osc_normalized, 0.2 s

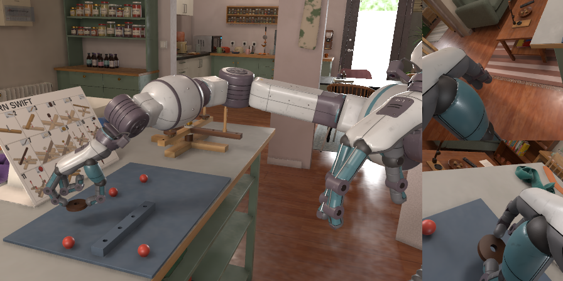R 932 -407 905, 5 2 -100, 95 -30 4, 23, tips 24 28 135, 26 88 136, 9 54 81. L 585 138 1089, 0 0 -100, -100 0 0, 119, tips 21 14 152, 30 -130 154, 6 -130 154. Base. Camera 1025 495 1331, -43 -86 -28, -90 44 3

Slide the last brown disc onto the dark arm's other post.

[-0.250, -0.161, 0.061, 0.010, -0.001, -0.025, 0.86, 0.000, 0.000, 0.000, 0.000, 0.000, 0.000, 0.000, 0.013, -0.008, 0.000, 0.000, 0.000, 0.000, 0.000, 0.000, -1.00, 0.000, 0.000, 0.000, 0.000, 0.000, 0.000, 0.000, 0.000, 0.000, 0.000, 0.000, 0.000]
